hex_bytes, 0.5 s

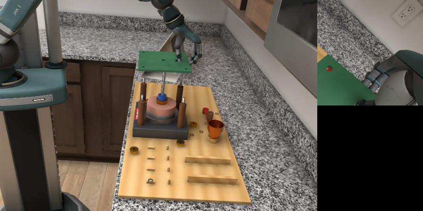R 125 372 1012, -6 100 1, 100 6 2, 21, tips 15 28 124, 24 64 125, 7 64 125. Base. Camera 1556, 4 49 87, 100 -8 0

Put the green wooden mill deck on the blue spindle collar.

6E183082181B7E5855EFD800800800800800800800800800800800800
